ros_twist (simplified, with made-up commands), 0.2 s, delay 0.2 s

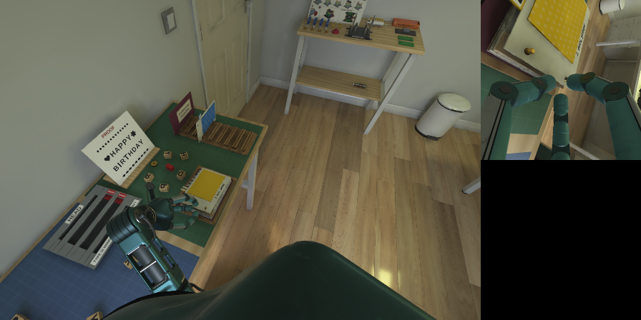R 397 -212 79, -23 -75 -62, -82 -19 54, 17, tips 0 -16 153, 15 8 153, -15 9 153. Base. Head -52 52. Camera 77 -58 737, 39 -49 -78, -78 -62 0

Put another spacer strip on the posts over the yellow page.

twist: {linear: {x: 0.021, y: -0.049, z: 0.019}, angular: {x: 0.48, y: -0.47, z: -0.21}}
gripper: {position: 0.000}
thumb: {thumb_x: 0.000, thumb_y: 0.030, thumb_z: -0.020}
index: {index_x: -0.042, index_y: -0.022, index_z: -0.032}
middle: {middle_x: 0.042, middle_y: -0.022, middle_z: -0.032}
cmd_vel: {linear: {x: 0.000, y: 0.000}, angular: {z: 0.00}}
head: {pan: 0.00, tilt: 0.00}
